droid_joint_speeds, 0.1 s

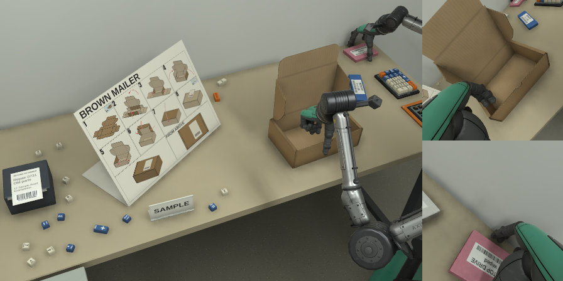R joints 49 47 -27 62 38 -58 24, 638 -499 14, 1 1 -100, 91 -41 1, 95, tips 15 -8 124, 24 102 126, 6 102 125, -9 40 66, -21 40 59. L joints 40 33 -17 120 55 -101 -1, 463 156 154, -8 7 -99, -73 67 11, 71, tips 15 -4 125, 24 -89 125, 7 -90 125, -10 -40 66, -22 -39 60. Torso joints 231. Base. Camera 101 1078 1089, 44 -56 -70, -78 -62 0

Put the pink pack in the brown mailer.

[0.00, 0.00, 0.00, 0.01, 0.00, 0.00, 0.00, 0.09, 0.000, 0.039, -0.001, 0.000, -0.035, 0.000, 0.000, -0.045, 0.000, 0.000, 0.000, 0.000, 0.000, 0.000, 0.000, 0.00, 0.00, 0.00, 0.00, 0.00, 0.00, 0.00, 0.26, 0.000, 0.000, 0.000, 0.000, 0.000, 0.000, 0.000, 0.000, 0.000, 0.000, 0.000, 0.000, 0.000, 0.000, 0.000, 0.000, 0.000, 0.000, 0.00]
